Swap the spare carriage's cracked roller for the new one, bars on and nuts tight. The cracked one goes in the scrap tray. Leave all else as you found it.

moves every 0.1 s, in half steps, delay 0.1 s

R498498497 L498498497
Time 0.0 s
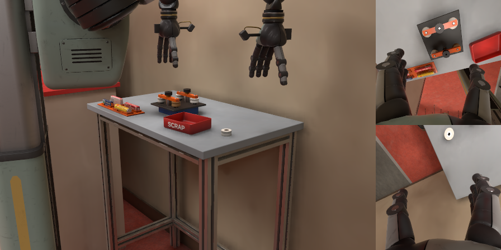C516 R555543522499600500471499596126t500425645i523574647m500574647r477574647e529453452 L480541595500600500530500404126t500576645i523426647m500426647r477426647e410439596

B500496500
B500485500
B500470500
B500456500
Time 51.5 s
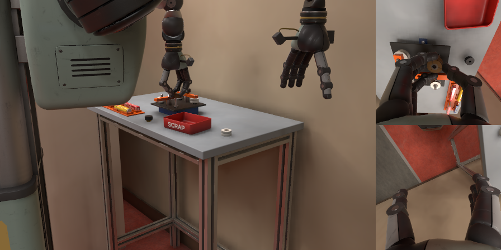C516 R569543477499600500471499596126t500425645i523574647m500574647r477574647e542453408 L484567578500600500421500439025t500515641i523490642m500472647r477493641e418463563

L515468437500572500500t500498500i500495502m500519495r500493503
L519486422500590500500t500501501i500492503m500516496r500492503e523484499
L521504413501596502500t500502501i500492503r500493502
L522516415500598500500t500502500m500512497r500494501
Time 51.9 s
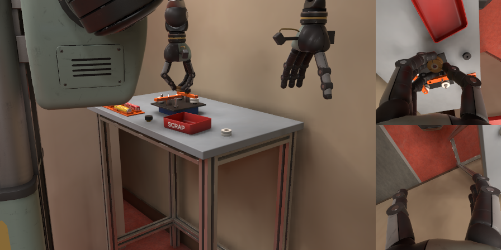C516 R569543477499600500471500596126t500425645i523574647m500574647r477574647e542453408 L488560566500600500401500484027t500517643i523487644m500473648r477488644e420458561

L522532419500596500500t500501501i500497501m500509498r500496501
L520540426500586500500i500497500r500497501
L514536439500568500500t500498500i500498500m500509498
L509522457499546498500m500507498
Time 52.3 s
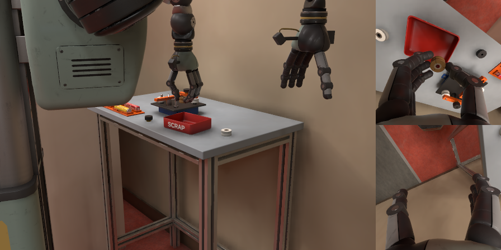C516 R569543477499600500471500596126t500425645i523574647m500574647r477574647e542453408 L493566549500600501415499552028t500523645i523481646m500477647r477482646e430459563

L504510478499524498500t500496499
Lt500497499m500506499
hold
Lm500505499
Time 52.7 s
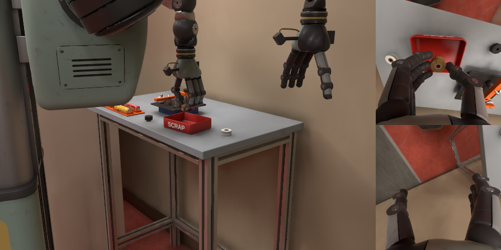C516 R569543477499600500471500596126t500425645i523574647m500574647r477574647e542453408 L495570543500600500428500570028t500523645i523480646m500478647r477481646e435459564

L499500498
L503514501
L507532503
L506548501
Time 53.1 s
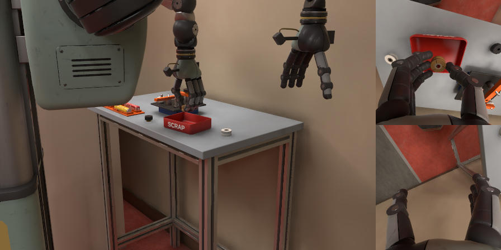C516 R569543477499600500471500596126t500425645i523574647m500574647r477574647e542453408 L495571544500600500428500569028t500523645i523480646m500478647r477481646e435459564

L502554499
L498546497
L498528497
L498512497
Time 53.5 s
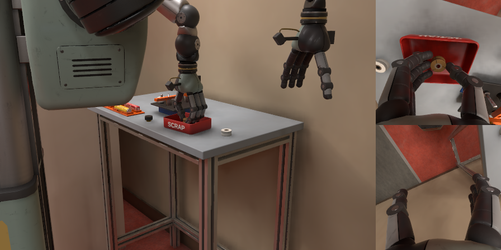C516 R569543477499600500471500596126t500425645i523574647m500574647r477574647e542453408 L496582544500600500428500569028t500523645i523480646m500478647r477481646e442463565

hold
hold
L499498498
Lt500498499m500504499
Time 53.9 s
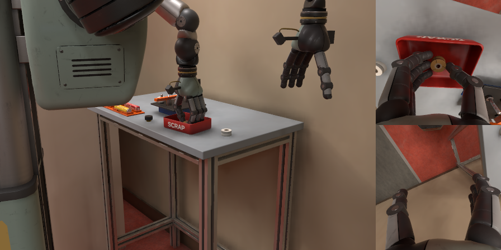C516 R569543477499600500471499596126t500425645i523574647m500574647r477574647e542453408 L496584544500600500428500569028t500523645i523480646m500478647r477481646e442464566

Lt500499500m500501500
Lt500501500m500499500
Li500499500r500499500
Lt500501500i500498500m500499500r500498500
Lt500501500i500498500m500499500r500498500
L499494498t500503500i500496500m500497500r500496500
L499480498t500506499i500493500m500494499r500492500
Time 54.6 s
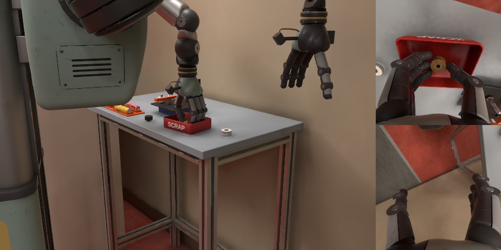C516 R569543477499600500471500596126t500425645i523574647m500574647r477574647e542453408 L496584544500600500428500569031t500525645i523479646m500476648r477480646e442464566

L498464497500498500500t500507499i500493500r500491500
L501446494500496500500i500494500
L508438490500492500500t500503500
L534450475500474500500t500501500
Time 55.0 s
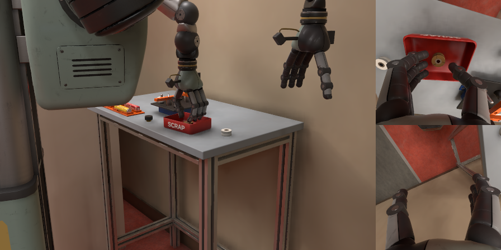C516 R569543477499600500471500596126t500425645i523574647m500574647r477574647e542453408 L496577544500600500427500568043t500531645i523472646m500470647r477472646e439461565

L562466455500456500500
L580484443499444503500
L585494437498440501500
L584500438500440500500
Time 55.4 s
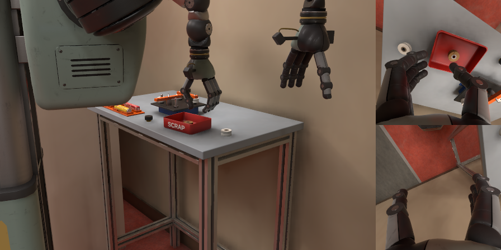C516 R569543477499600500471500596126t500425645i523574647m500574647r477574647e542453408 L505569538500600500413500550044t500532645i523470646m500470647r477470646e452454560

L573504443499444498500
L546516461499462498500
L523522480499480498500
L509516492
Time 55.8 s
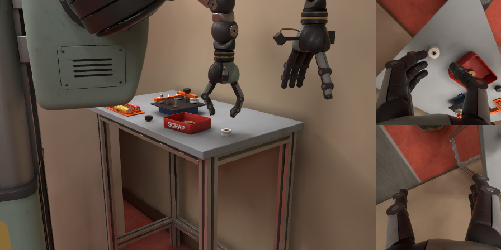C516 R569543477499600500471499596126t500425645i523574647m500574647r477574647e542453408 L523571525499600500400499508044t500532645i523470646m500470647r477470646e472452554

hold
hold
hold
L502512499
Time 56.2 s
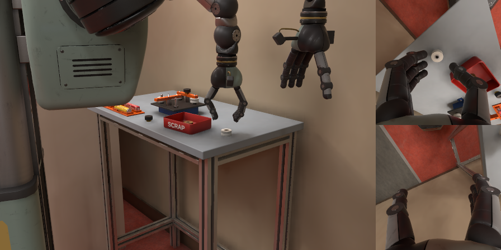C516 R569543477499600500471500596126t500425645i523574647m500574647r477574647e542453408 L524574524500600500400500505044t500532645i523470646m500470647r477470646e474454553

L504528499
L504540499
L501542497
L499536498
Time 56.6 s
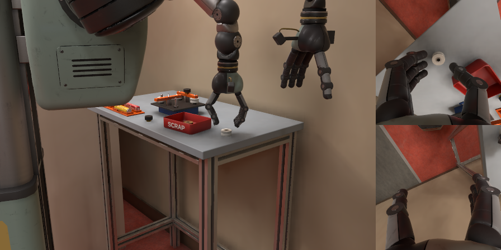C516 R569543477499600500471499596126t500425645i523574647m500574647r477574647e542453408 L525578524500600500400500505044t500532645i523470646m500470647r477470646e477456553

L497522499
L498510497
hold
hold
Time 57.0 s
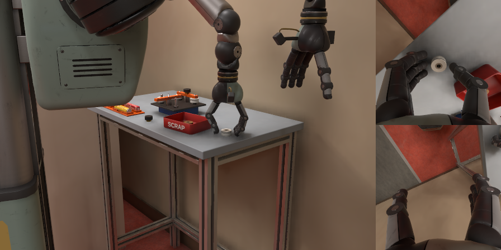C516 R569543477499600500471500596126t500425645i523574647m500574647r477574647e542453408 L525585524500600500400500505044t500532645i523470646m500470647r477470646e480460553

hold
Lt500497500i500503500m500503500r500503500
Lt500493500i500506500m500505500r500504500
L499498498502498499500t500495500m500505500r500504500
Lt500495500m500505500r500504500
Lt500496500i500504500m500505500r500504500
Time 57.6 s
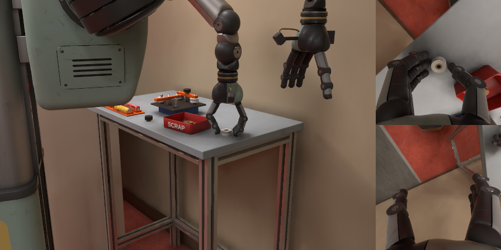C516 R569543477499600500471500596126t500425645i523574647m500574647r477574647e542453408 L525585524500600500400500505037t500528645i523474646m500473647r477473646e480460553

Lt500496500i500504500m500505500r500504500
Lt500500501i500499500m500501500r500499500
L496496498t500485495i500506498m500508497r500506498
L496480498t500471487i500513496m500515495r500514496
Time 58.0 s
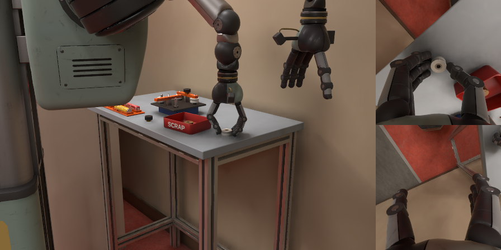C516 R569543477499600500471500596126t500425645i523574647m500574647r477574647e542453408 L525585524500600500400500504030t500525645i523477646m500477647r477477646e480460553

L499462498t500465481i500518494m500520493r500518494
L497446499t500475487i500511496m500523492r500511496
L490434507500498500500t500483492i500506499m500525493r500505499
L476436526500490500500t500491497i500502501m500524494r500498502
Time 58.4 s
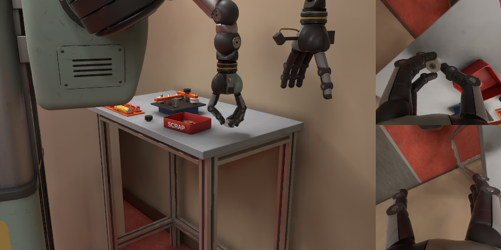C516 R569543477499600500471499596126t500425645i523574647m500574647r477574647e542453408 L525576525501600500400501504024t500512640i523488643m500470648r477493641e476456553

L461448549500480500500t500497500i500499501m500520495r500494503
L447460568500474500500t500501501i500495501m500517496r500492503
L439470581501470502500t500502502i500493502m500515497r500492503
L436476583501468502500t500502501m500513497r500494502
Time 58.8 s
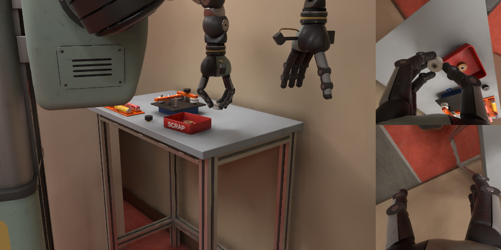C516 R569543477499600500471499596126t500425645i523574647m500574647r477574647e542453408 L516566537501600500401501489027t500517643i523486644m500473648r477487644e459453559

L439478581500468500500t500501500i500497501m500510497r500496501
L437476582500468500500m500508498r500497501
L436478580501468502500t500499500r500497501e425518503
L434480584502468503500i500499501m500505499e433488490
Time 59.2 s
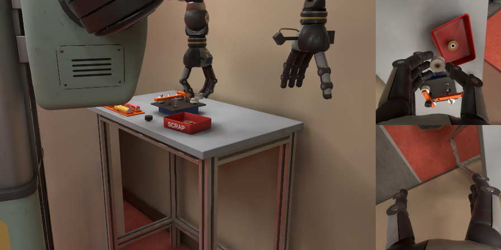C516 R569543477499600500471499596126t500425645i523574647m500574647r477574647e542453408 L502562555501600499406501466028t500522645i523481646m500477647r477482646e436461564

L434484584501468502500e442486486
L436494580503468501500t500498499i500499500e449496489
L442504574503472501500i500499500
L459516550501480502500r500499500
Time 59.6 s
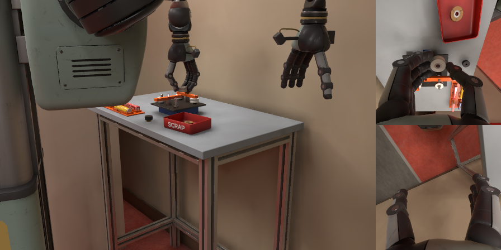C516 R569543477499600500471499596126t500425645i523574647m500574647r477574647e542453408 L489560573501600500417501444028t500523645i523481646m500477647r477480646e421460562

L478524525501490502500m500504499
L490518507t500496499i500501500m500506499r500501500
Lr500501500
hold
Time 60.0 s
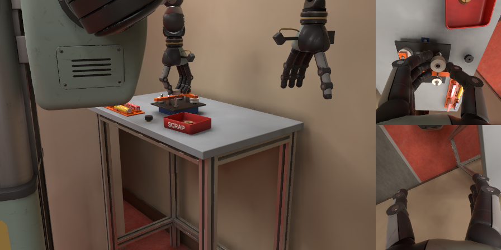C516 R569543477499600500471500596126t500425645i523574647m500574647r477574647e542453408 L485564578500600500421500439028t500523645i523480646m500477647r477480646e419461562

hold
L496504498
L497512499
L499514498i500499500m500505499
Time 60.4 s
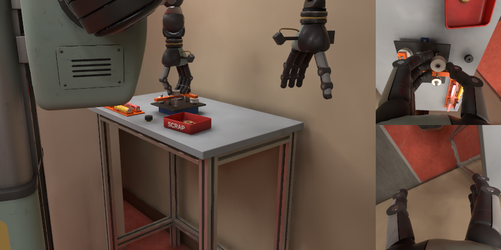C516 R569543477499600500471499596126t500425645i523574647m500574647r477574647e542453408 L484565578500600500421500439028t500523645i523481646m500477647r477480646e418461562

L499512498t500497500m500504499r500499500
L498510497
L498512497t500498500
L499518496t500498499
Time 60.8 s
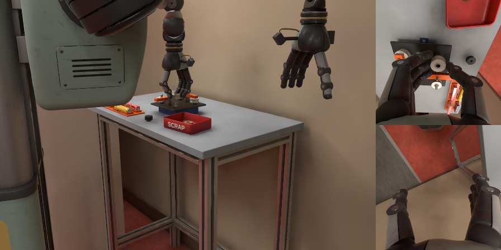C516 R569543477499600500471500596126t500425645i523574647m500574647r477574647e542453408 L484568579500600500421500439028t500523646i523480646m500477648r477480646e419463563

L498522497
L498522497
L499520498
L499510498t500497499
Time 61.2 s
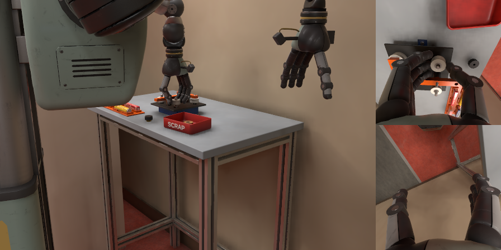C516 R569543477499600500471500596126t500425645i523574647m500574647r477574647e542453408 L484573578500600500421500439028t500523645i523480646m500477647r477480646e420466564

Lt500496499m500505499r500501500
L498498497t500495499i500501500
hold
Lt500497499m500504499
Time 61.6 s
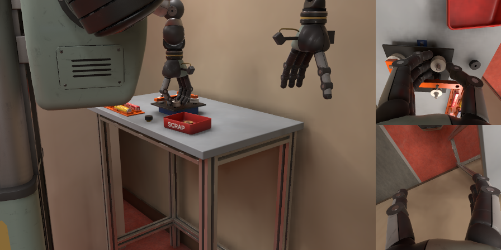C516 R569543477499600500471499596126t500425645i523574647m500574647r477574647e542453408 L484574578500600500421500439028t500523645i523480646m500477647r477480646e420467564

L499498498500498500500t500499500i500499500m500501500
Lt500501500m500499500r500499500
Lt500501500i500498500
Lt500501500i500498500m500499500r500498500
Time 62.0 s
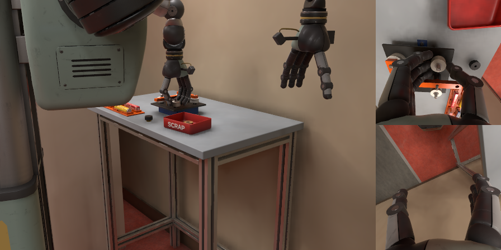C516 R569543477499600500471500596126t500425645i523574647m500574647r477574647e542453408 L485574578500600500421500438030t500524645i523480646m500477648r477480646e420468564

L498496497t500501500i500498500m500499500r500498500
L498494497t500504500i500496500m500497500r500496500
L498482497t500506499i500494500m500495499r500494500
L498466497t500504499m500496499
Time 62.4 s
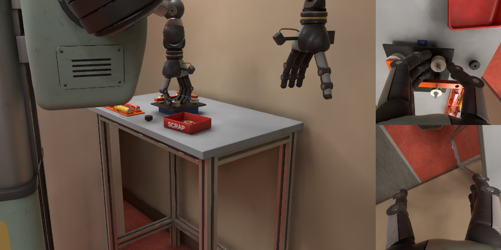C516 R569543477499600500471500596126t500425645i523574647m500574647r477574647e542453408 L485574578500600500421500438033t500526645i523478647m500475648r477478646e420467564

L498452497m500498499
L496448498500508500500
L492460503500534500500
L488474511500562500500e504466488
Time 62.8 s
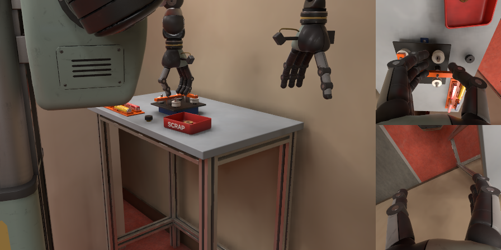C516 R569543477499600500471499596126t500425645i523574647m500574647r477574647e542453408 L484564579500600500418500443040t500529645i523473647m500472647r477473646e418462562

L486488515500580500500e508468490
L484494516500588500500e506474491
L486498515500588500500e509478492
L486498515502590499500e512478492
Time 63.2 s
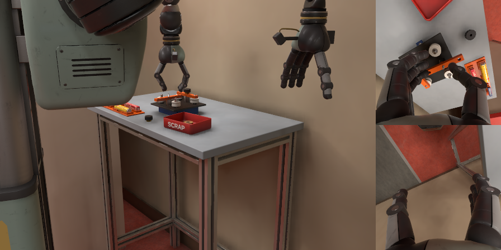C516 R569543477499600500471500596126t500425645i523574647m500574647r477574647e542453408 L482562582500600500400500498040t500530645i523473647m500472647r477473646e419455560

L486498515502592499500e512476492
L485500513502590499500m500501500
L486510512500582500500
L488520511500572500500
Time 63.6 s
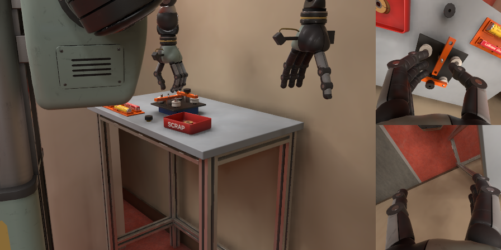C516 R569543477499600500471499596126t500425645i523574647m500574647r477574647e542453408 L479563586500600500421500561040t500530645i523473647m500472647r477473646e420450558

L492528506500540500500
L496530501502516499500
L499518498
hold
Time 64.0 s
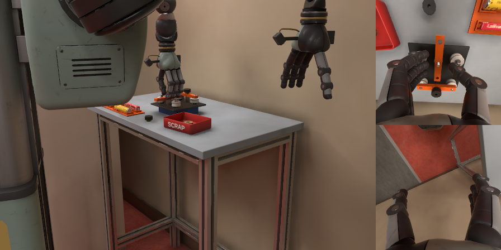C516 R569543477499600500471500596126t500425645i523574647m500574647r477574647e542453408 L478569587500600500439500579039t500530645i523473647m500473646r477473646e423451559

hold
hold
L498500497500498500500t500497500i500503500m500503500r500503500
L498504497t500494500i500507500m500507500r500507500
L498504497t500491500i500510500m500510500r500510500
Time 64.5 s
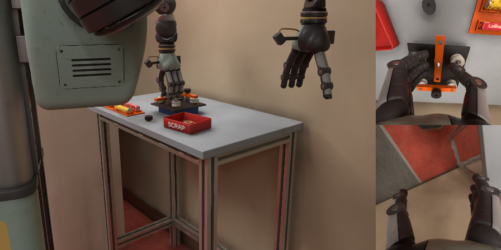C516 R569543477499600500471499596126t500425645i523574647m500574647r477574647e542453408 L478569587500600500439500579039t500530645i523473647m500473646r477473646e423452559

L501504497t500489500i500511500m500511500r500511500
L501502497t500489500i500505500m500505500r500505500
L498502497t500496500i500505500m500505500r500505500
Lt500496500i500504500
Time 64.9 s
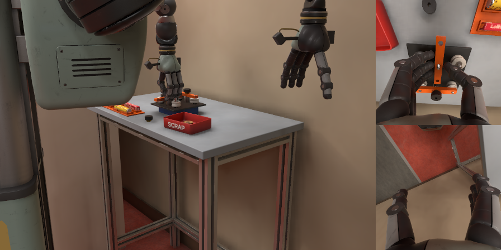C516 R569543477499600500471500596126t500425645i523574647m500574647r477574647e542453408 L478571587500600500439500579019t500520645i523483647m500483647r477483647e423453560

Lt500493498i500504499m500504499r500504499
Lt500478489i500511495m500511495r500511495
L499496498t500467480i500518492m500518492r500518492
L498486497500494500500t500470482i500517493m500517493
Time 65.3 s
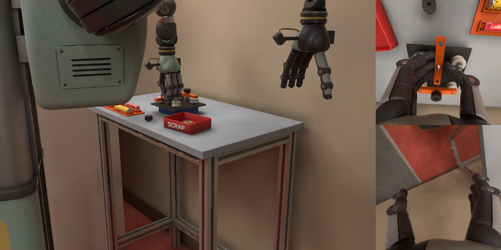C516 R569543477499600500471500596126t500425645i523574647m500574647r477574647e542453408 L478571587500600500439500579011t500515644i523486646m500486646r477486646e423453560

L498478497500486500500i500517493m500517493
L498480497500468500500t500472484
L498488497500448500500i500518492m500518492r500518492
L499494498500432500500e495516506
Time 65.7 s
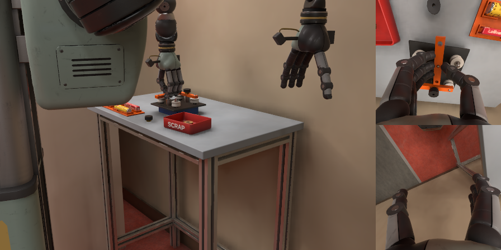C516 R569543477499600500471499596126t500425645i523574647m500574647r477574647e542453408 L478568587500600500429500571010t500514643i523486646m500486646r477486646e421452559

L499496498498424501500
L499496498498420501500
L498498497500420500500
L498498497500422500500
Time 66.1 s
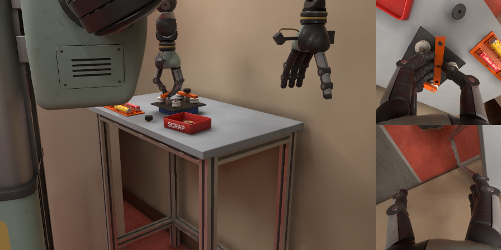C516 R569543477499600500471500596126t500425645i523574647m500574647r477574647e542453408 L478568587500600500405500531010t500514643i523486646m500486646r477486646e419456560

L498498497500420500500
L498498497500424500500
L498498497500430500500e501514504
L499496498500444500500
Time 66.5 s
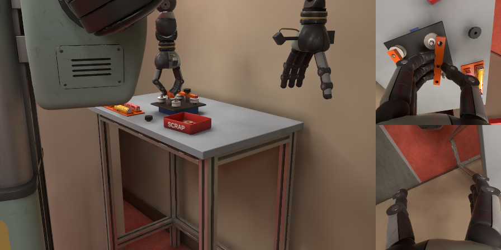C516 R569543477499600500471500596126t500425645i523574647m500574647r477574647e542453408 L478568587500600500406500466010t500514643i523486646m500486646r477486646e416460561

L499496498500462500500
L498498497500480500500
L498498497
hold
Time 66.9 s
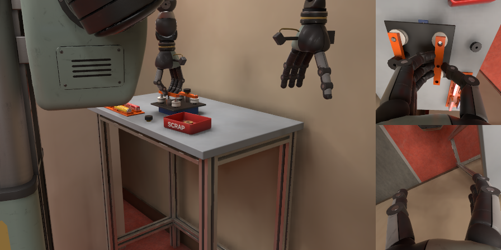C516 R569543477499600500471499596126t500425645i523574647m500574647r477574647e542453408 L478568587500600500420500439010t500514643i523486646m500486646r477486646e416461561

hold
L498502497
L498506497
L498508497
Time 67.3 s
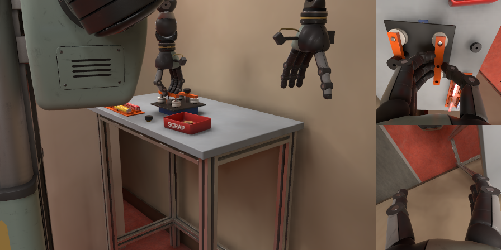C516 R569543477499600500471499596126t500425645i523574647m500574647r477574647e542453408 L478568587500600500421500438010t500514643i523486646m500486646r477486646e416461561

L499510498
L498512497
L498510497
hold
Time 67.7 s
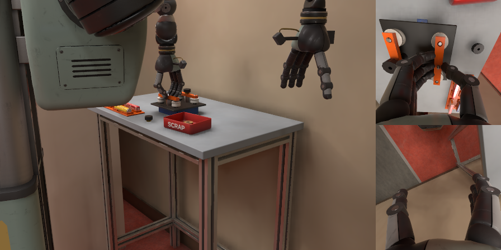C516 R569543477499600500471500596126t500425645i523574647m500574647r477574647e542453408 L478571587500600500421500439010t500514643i523486646m500486646r477487646e416463562

hold
hold
L501498497500498500500t500478489i500514494m500514494r500514494
Lt500492497i500505498m500505498r500505498
Lt500501500i500499500m500499500r500499500
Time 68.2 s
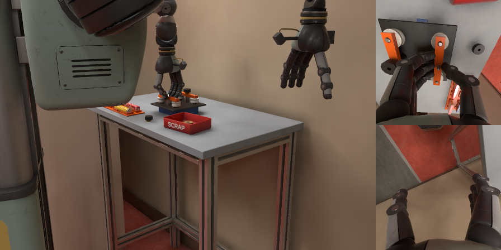C516 R569543477499600500471500596126t500425645i523574647m500574647r477574647e542453408 L478571587500600500421500438010t500514643i523486646m500486646r477487646e416463562

hold
Li500499500m500499500r500499500
L498496497t500500499i500499500m500499500r500499500
L498482497t500502500i500497500m500497500r500497500
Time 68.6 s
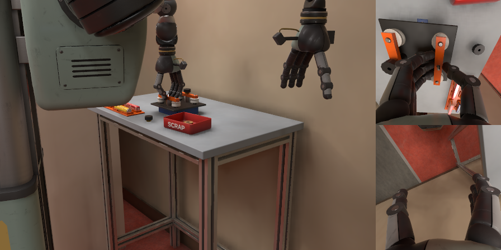C516 R569543477499600500471500596126t500425645i523574647m500574647r477574647e542453408 L478571587500600500422500438014t500516644i523485647m500485646r477485646e416464562

L497466495t500507500i500493500m500492500r500492500
L490450490500496500500t500512501i500490500m500490500r500490500
L481446476500490500500i500491500m500491500r500491500
L464462454500478500500
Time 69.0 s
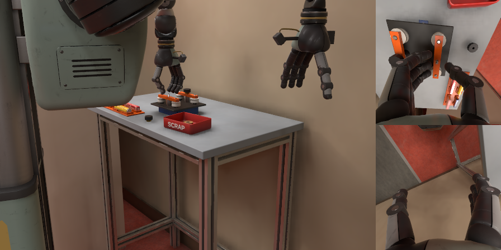C516 R569543477499600500471500596126t500425645i523574647m500574647r477574647e542453408 L477564586500600500423500436029t500524644i523477647m500477646r477477646e415460560

L445484434500466500500
L438502424500462500500
L442516426498464501500
L457538444498474501500
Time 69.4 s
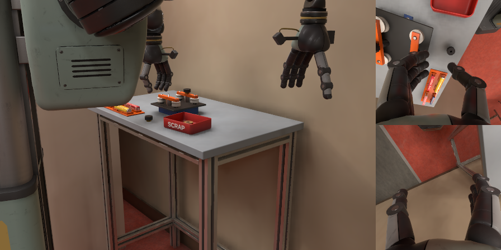C516 R569543477499600500471499596126t500425645i523574647m500574647r477574647e542453408 L466562572501600501440501420038t500528644i523473647m500473646r477473646e405452553

L474554465500482500500
L488554482
L495540493
L497520499
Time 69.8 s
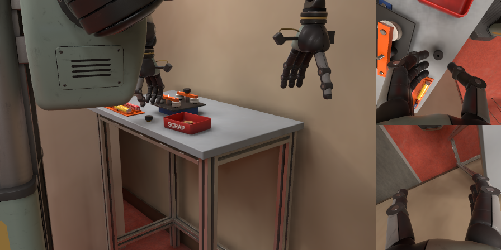C516 R569543477499600500471500596126t500425645i523574647m500574647r477574647e542453408 L461572566500600500450500414038t500528645i523473647m500473646r477473646e402454553

L499504498500500500500
hold
hold
L499510498
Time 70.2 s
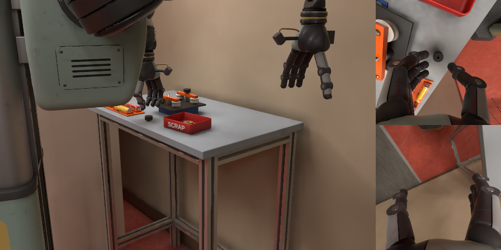C516 R569543477499600500471499596126t500425645i523574647m500574647r477574647e542453408 L461574566500600500450500413038t500528645i523473647m500473646r477473646e403456554

L501526497
L499536496
L498540497
L499532498
